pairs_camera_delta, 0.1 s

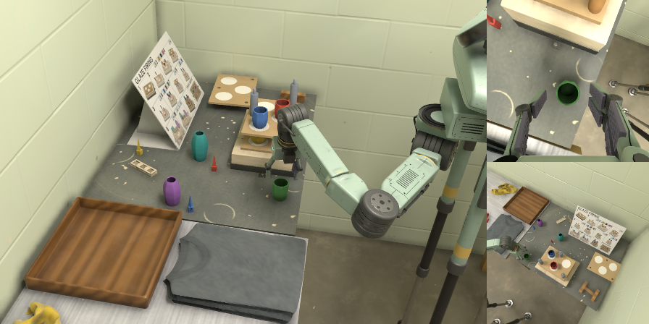R 120 34 1757, -7 64 76, 99 -7 15, 73. Base. Camera 1158, 3 -81 -59

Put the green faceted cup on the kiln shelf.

position x=+0 y=+2 z=+1 | base forward=+0 left=+0 turn_left=+0.0
